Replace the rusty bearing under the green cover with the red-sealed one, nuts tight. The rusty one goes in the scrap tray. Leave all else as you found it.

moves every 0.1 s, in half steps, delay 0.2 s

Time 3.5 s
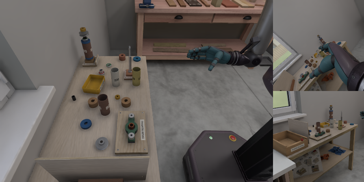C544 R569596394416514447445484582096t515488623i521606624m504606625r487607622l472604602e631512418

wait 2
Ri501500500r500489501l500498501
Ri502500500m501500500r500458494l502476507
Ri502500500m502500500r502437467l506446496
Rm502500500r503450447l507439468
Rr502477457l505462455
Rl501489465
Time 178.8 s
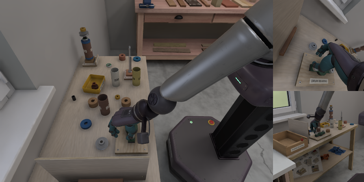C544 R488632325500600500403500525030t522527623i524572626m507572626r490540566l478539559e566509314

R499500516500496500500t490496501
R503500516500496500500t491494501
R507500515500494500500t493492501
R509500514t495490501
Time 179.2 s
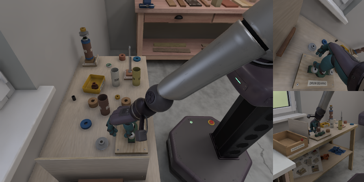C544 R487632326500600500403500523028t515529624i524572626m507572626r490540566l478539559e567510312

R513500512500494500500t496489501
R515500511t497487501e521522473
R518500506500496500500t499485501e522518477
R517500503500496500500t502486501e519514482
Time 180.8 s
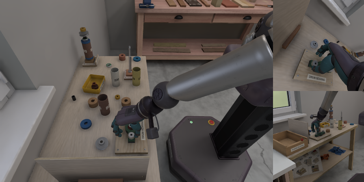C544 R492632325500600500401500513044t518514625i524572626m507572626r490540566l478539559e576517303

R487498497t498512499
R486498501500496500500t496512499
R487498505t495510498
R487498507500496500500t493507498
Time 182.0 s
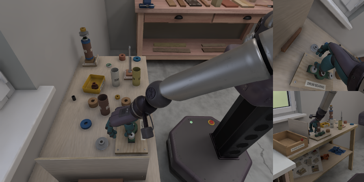C544 R487632325500600500400500507028t513529623i524572626m507572626r490540566l478539559e574520302

R511502512500496500500t497488501
R514502509500496500500t499486502
R518502506500496500500t501486502
R517502503500496500500t504488502
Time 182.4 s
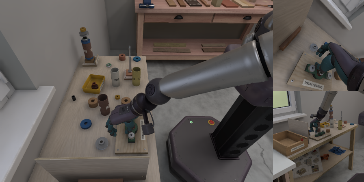C544 R487632327499600500400499505031t510526623i524572626m507572626r490540566l478539559e575522301

R518502498500496500500t506490501
R517502494500496500500t507493501
R517502492500496500500t508495500
R514502489500496500500t509499500
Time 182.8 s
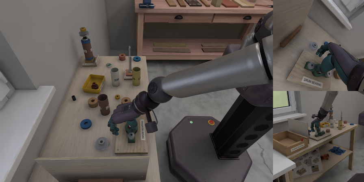C544 R489632328500600500400500502041t509516624i524572626m507572626r490540566l478539559e577524300

R510502488500496500500t508502500
R507500486498496500500t507505500
R505500485498496500500t506507500
R503500485498496500500t505509500
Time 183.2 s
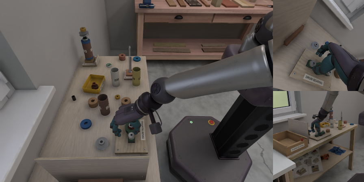C544 R491633327500600501400500500045t514512624i524572626m507572626r490540566l478539559e579524299

R499500486t504511500
R495500487500496500500t503512500
R492500490t501512499
R490500492500496502500t499512499
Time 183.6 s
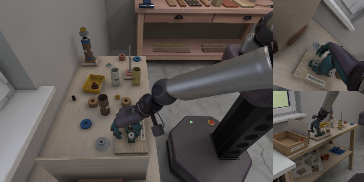C544 R492633324500600500400500498043t519514625i524572626m507572626r490540566l478539559e579524298

R491500498t497512498
Rt495510498
Rt494508498
Rt493505499
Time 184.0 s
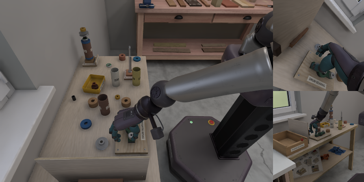C544 R490633322500600500400500495035t521522624i524572626m507572626r490540566l478539559e579524298

Rt492503500
Rt491501500
Rt490500500
R499498506t489499499
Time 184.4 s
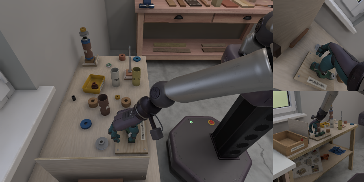C544 R490633322500600500400500495031t520526624i524572626m507572626r490540566l478539559e579525298

R495498507500498500500t488498499
R491500508t488497499
R490500510502496500500t488497499
R488500513502496500500t488498499
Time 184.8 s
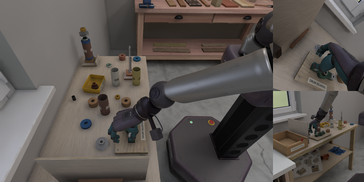C544 R489633321500600499400500495033t518524624i524572626m507572626r490540566l478539559e578525298

R489500517502496500500t487499499
R490498521502496500500
R493498524502496502500t486500499
R495500526502494502500t485500499
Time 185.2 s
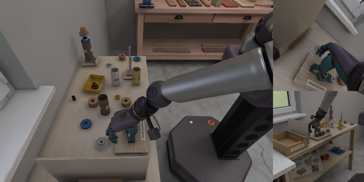C544 R488633321500600499400500493036t518521624i524572626m507572626r490540566l478539559e577525299

R498500529t483501499
R502500528502494500500t482498499
R507500523500494500500t487492500
R509500512t500493501
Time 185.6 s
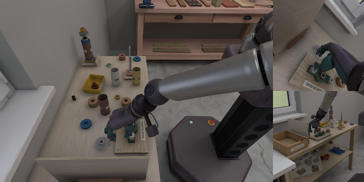C544 R487633325500600500400500491030t506527623i524572626m507572626r490540566l478539559e575526299

R510500510500496500500t510498501
R512498508500496500500t512500501
R513498505500496500500t510500501
R514498499500496500500t509498501
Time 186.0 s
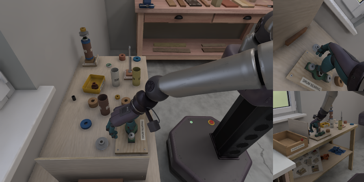C544 R488633327500600500401500489035t508522624i524572626m507572626r490540566l478539559e576528299

R516500497500496500500t509497501
R517500492498496500500t510496501
R516500488498496500500t511495501
R515500485498496500500t511495501
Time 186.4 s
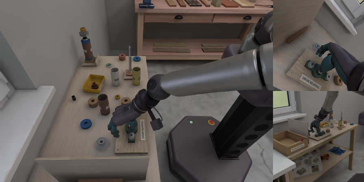C544 R490633328500600501401500486033t510524624i524572626m507572626r490540566l478539559e577528298

R512500481498496500500t512496501
R508500480498496500500t513500500
R502500481498496500500t511505500
R499500484500496500500t507508499
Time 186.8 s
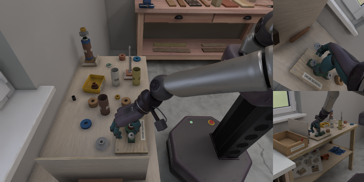C544 R492633325500600500401500483044t517513625i524572626m507572626r490540566l478539559e579529297

R497498486500496500500t502509499
R496498489t500509499
R492498490498496500500t498509499
R491498494t497508499
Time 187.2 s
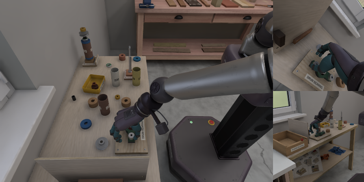C544 R491633323500600500402500481039t524518625i524572626m507572626r490540566l478539559e579528297

R489498496500496500500t495507500
R490498500500496500500t493505500
R488498502500496500500t492504500
R489498506500496500500t491502499
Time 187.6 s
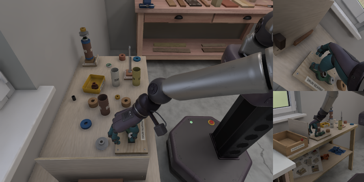C544 R490633321500600500402500479033t522524624i524572626m507572626r490540566l478539559e578528297

R490498510500496500500t490500499
R491498514500496500500t490499499
R494498518500496502500t489497500
R496498519502496500500t490494500
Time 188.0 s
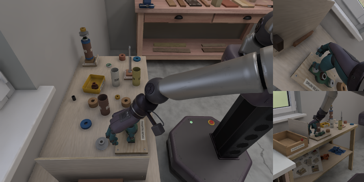C544 R488633321500600499403500477029t518528623i524572626m507572626r490540566l478539559e576529298

R502498518502494500500t492492501
R503502516t495490501
R508500517500496500500t496488501
R512502516500496500500t497487501
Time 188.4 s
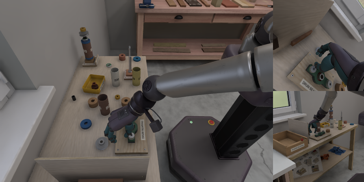C544 R487633323500600500403500475028t512529623i524572626m507572626r490540566l478539559e574529299

R515500515500496500500t498485502
R517500513500496500500t498483502
R521502510500494500500t499481502
R519502502t503483502
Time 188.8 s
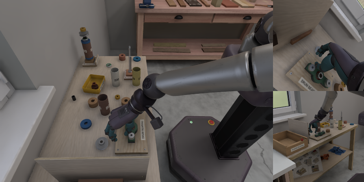C544 R488633325499600500404499473031t509526623i524572626m507572626r490540566l478539559e574530298

R518502498500494500500t506487501
R517500494t507494501
R515500493500496500500t507500500
R513498493500496500500t505504500
